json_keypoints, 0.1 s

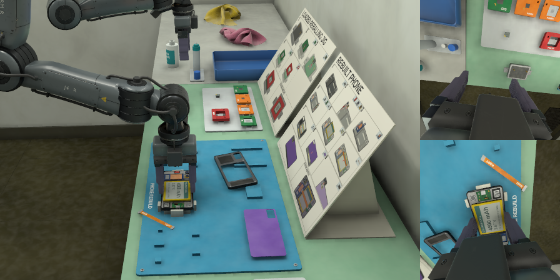R 312 -298 33, 1 0 -100, -100 -1 -1, 61. L 330 335 146, 2 -2 -100, -4 -100 2, 94. Base. Camera 358 -1350 706, 3 88 -47, 100 -3 -1
{"right": {"points": [311.3, -297.8, 153.3, 352.7, -297.5, 33.6, 271.3, -298.1, 33.1]}, "left": {"points": [326.7, 337.6, 265.8, 327.2, 278.3, 146.9, 331.8, 392.2, 144.7]}, "base": [0.0, 0.0, 0.000]}

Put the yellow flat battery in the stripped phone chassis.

{"right": {"points": [311.3, -297.8, 151.3, 351.6, -297.5, 31.6, 272.4, -298.1, 31.1]}, "left": {"points": [326.8, 337.6, 265.8, 327.3, 278.2, 146.9, 331.9, 392.1, 144.8]}, "base": [-0.1, 0.1, 0.000]}
